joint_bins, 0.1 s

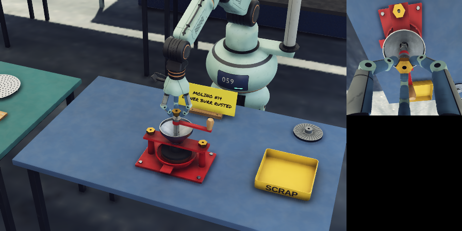R joints 6 44 64 0 67 -148, 624 -67 1013, -1 0 -100, -79 62 0, 27, tips 0 -22 146, 19 10 146, -18 11 146. Torso joints 308. Base. Camera 2041 475 2047, -77 -30 -57, -36 93 0

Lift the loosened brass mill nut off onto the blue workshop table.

128 127 127 128 130 128 21 128 127 128 129 128 128 127 128 129 128 128 128 128
